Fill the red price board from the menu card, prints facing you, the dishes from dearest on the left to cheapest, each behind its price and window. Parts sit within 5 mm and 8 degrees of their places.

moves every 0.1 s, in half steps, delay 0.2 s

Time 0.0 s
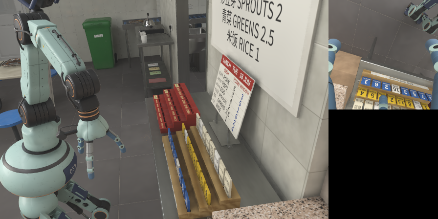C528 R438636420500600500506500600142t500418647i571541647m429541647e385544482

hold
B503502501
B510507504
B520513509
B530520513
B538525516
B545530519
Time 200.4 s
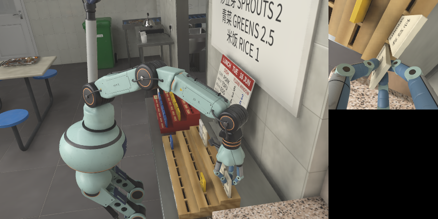C528 R546676432500600500599500512009t500484647i507505648m488507646e482594488

R500468500t500527482i472481472m528483475
R500438500i472480472
R500414502
R498398506t500526483
R498392514
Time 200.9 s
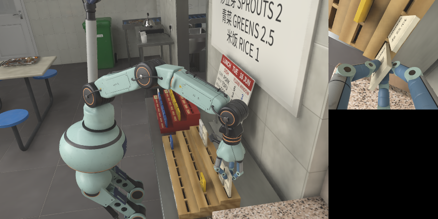C528 R546667432500600500599500512002t500487646i504505646m494505644e481590488

R497394526
R495402540
R492424564
R489452584
R487482598
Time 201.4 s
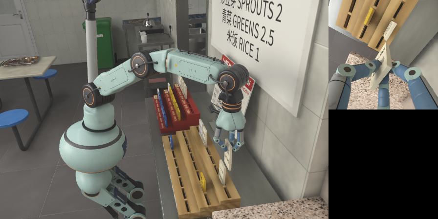C528 R545640439500600500599500512002t500487646i504505646m494505644e477578496

R486504607
R486514611
R488516608i473479473
R488516608
R486514611
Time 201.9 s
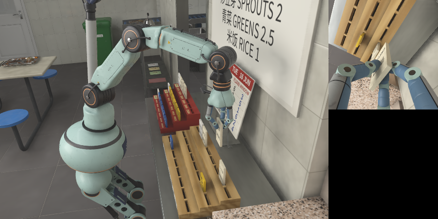C528 R542638466500600500599500512002t500487646i504505646m494505644e468559514

R486514609
R488514608
R488514606
R486514611
R486514609
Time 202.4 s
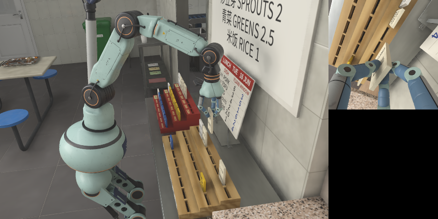C528 R538642496500600499599500512002t500487646i504505646m494505644e461551528

R488514608
R488514608
R486514609t500527482i474478473
R486514609
R488514608
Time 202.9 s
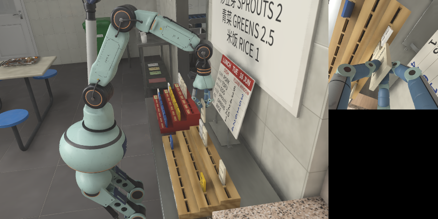C528 R534646526500600499599500512002t500487646i504505646m494505644e455547538

R488514606502500500500
R488516610
R486516611
R486516609
R486514609
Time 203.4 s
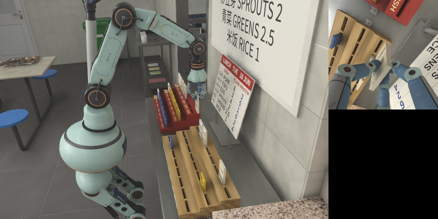C528 R531650555500600499599500512002t500487646i504505646m494505644e455547546

R488514608
R488514610
R488514608
R486514609
R486516605t499527482i475477474
